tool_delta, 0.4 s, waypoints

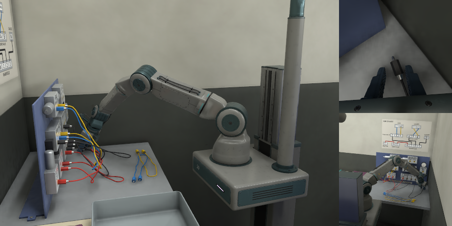R -445 539 1503, -50 85 15, 30 0 95, 34. Base. Camera 555, 0 23 97, 100 1 0

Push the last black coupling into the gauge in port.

R504501502 B500500500
